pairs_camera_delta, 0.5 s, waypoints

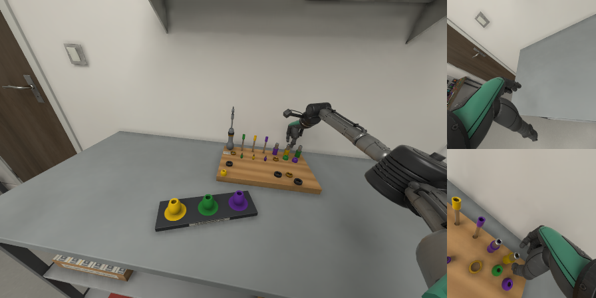R 330 -33 742, -5 85 52, 5 -52 86, 24, tips 15 19 124, 15 73 126, 7 43 74, -10 41 66, -21 39 60. L -469 3 243, -5 86 51, 35 50 -80, 96, tips 15 12 123, 21 -106 124, 4 -106 125, -13 -107 122, -28 -104 102. Base. Head -20 23. Camera 438, 5 -86 -51

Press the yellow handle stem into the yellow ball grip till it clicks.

R: position x=-1 y=+20 z=+12 grip=-10 thumb thumb_x=+0 thumb_y=+7 thumb_z=-1 index index_x=+1 index_y=-10 index_z=-2 middle middle_x=+0 middle_y=+0 middle_z=+0 ring ring_x=+0 ring_y=+0 ring_z=-1 little little_x=+0 little_y=+0 little_z=-1 | L: position x=+0 y=+0 z=+0 | base forward=+0 left=+0 turn_left=+0.0
